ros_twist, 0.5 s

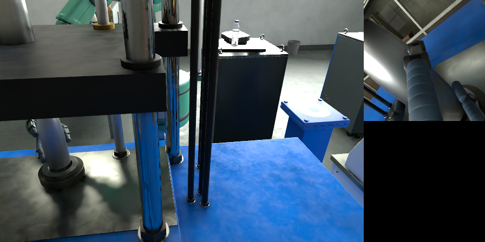R 704 -384 168, 91 41 0, 41 -91 0, 95. Camera 1440 -71 644, -86 12 -49, 13 99 0

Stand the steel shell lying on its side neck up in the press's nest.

twist: {linear: {x: 0.003, y: 0.001, z: -0.025}, angular: {x: 0.00, y: 0.00, z: 0.00}}
gripper: {position: 0.090}
